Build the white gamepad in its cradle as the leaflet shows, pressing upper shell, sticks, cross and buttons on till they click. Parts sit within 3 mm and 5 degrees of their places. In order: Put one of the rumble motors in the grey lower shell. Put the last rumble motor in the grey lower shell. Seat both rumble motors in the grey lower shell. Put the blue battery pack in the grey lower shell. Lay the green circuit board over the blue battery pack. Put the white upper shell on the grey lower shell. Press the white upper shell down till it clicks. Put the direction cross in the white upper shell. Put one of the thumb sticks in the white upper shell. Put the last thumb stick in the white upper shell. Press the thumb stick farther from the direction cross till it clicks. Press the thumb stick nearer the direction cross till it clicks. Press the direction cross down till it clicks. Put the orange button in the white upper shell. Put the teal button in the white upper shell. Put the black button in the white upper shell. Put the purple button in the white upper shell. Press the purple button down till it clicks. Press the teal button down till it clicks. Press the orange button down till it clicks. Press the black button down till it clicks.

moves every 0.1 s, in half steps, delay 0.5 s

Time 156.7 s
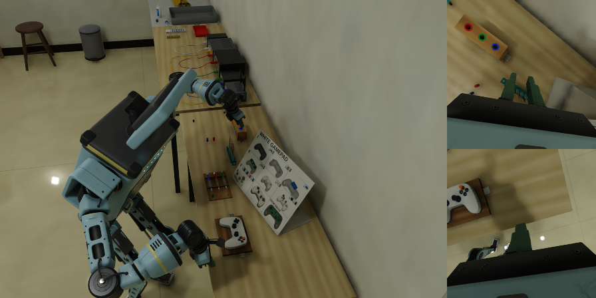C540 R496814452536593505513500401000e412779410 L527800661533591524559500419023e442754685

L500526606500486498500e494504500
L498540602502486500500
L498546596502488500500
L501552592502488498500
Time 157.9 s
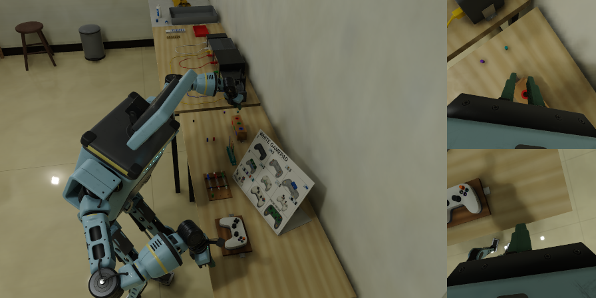C540 R496814452536593505513500401000e412779410 L526821728525591533580500440023e441758685

L503510514
hold
hold
hold
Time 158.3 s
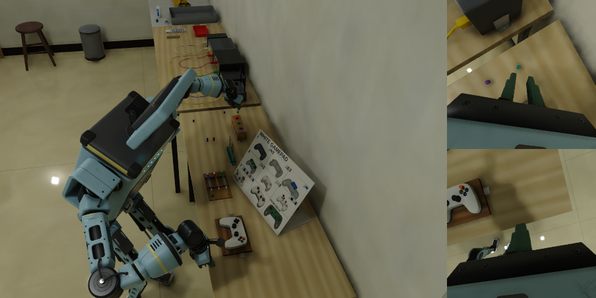C540 R496814452536593505513500401000e412779410 L526832744523591535584500446023e453760683

hold
hold
hold
L502506502
L504514504
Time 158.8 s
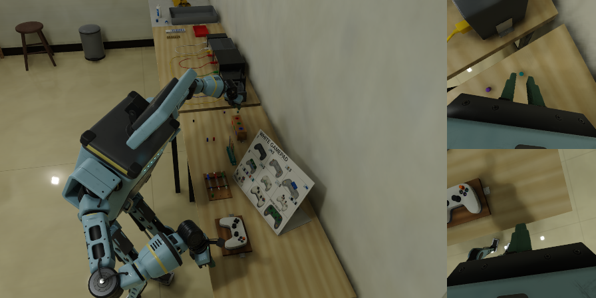C540 R496814452536593505513500401000e412779410 L526833746523591536584500446023e455760683

L508526507
L507532509
L508526507
L506516506
hold
L502502502
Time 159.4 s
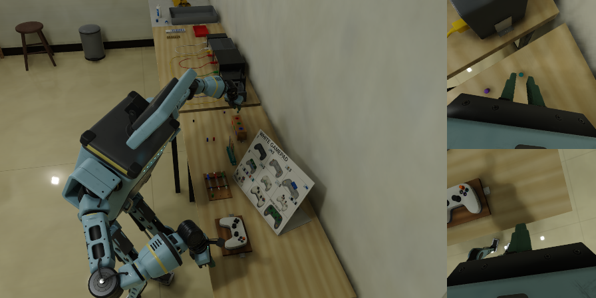C540 R496814452536593505513500401000e412779410 L527837747523591536584500446023e459760682

hold
hold
hold
hold
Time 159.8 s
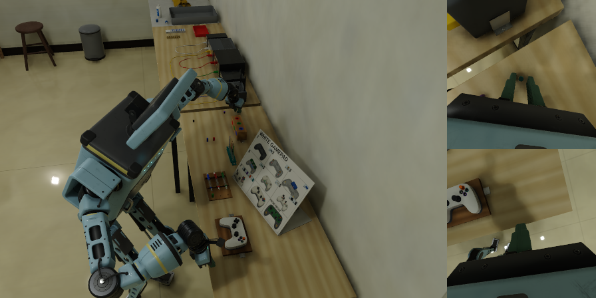C540 R496814452536593505513500401000e412779410 L528841749523591536584500446023e465760680

hold
L500500500500500500484
hold
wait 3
L500500500502500500497
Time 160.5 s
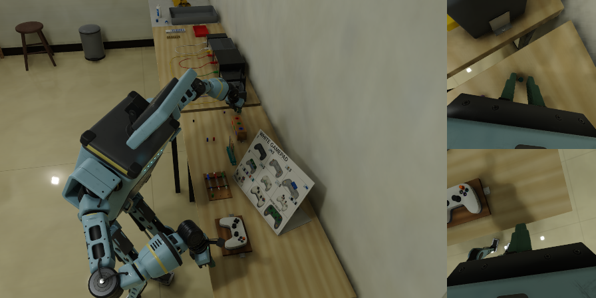C540 R496814452536593505513500401000e412779410 L528841749523591536584500446022e466759679

L498494498
L498482498e481492509
L499472488498500500500e473488512
L500464470498502500500
L499458458500504500500
